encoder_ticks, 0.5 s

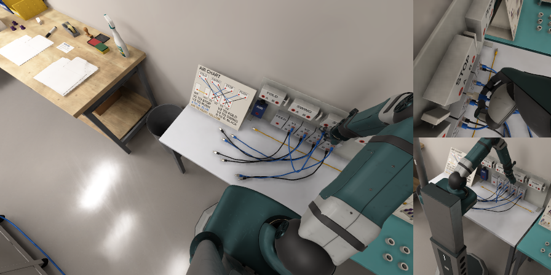R joints 11 50 103 8 103, 634 -80 1075, 50 50 -71, -11 -77 -63, 2, tips 14 34 106, 18 58 107, 7 45 62. Torso joints 915. Base. Camera -6 204 1846, 38 22 -90, 50 -86 0
2171,2619,3216,2133,3220,2,14,34,106,18,58,107,7,45,62,915,0,0,2048

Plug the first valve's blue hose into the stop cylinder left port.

2167,2636,3161,2208,3253,0,16,40,104,20,51,104,7,45,63,915,0,0,2048
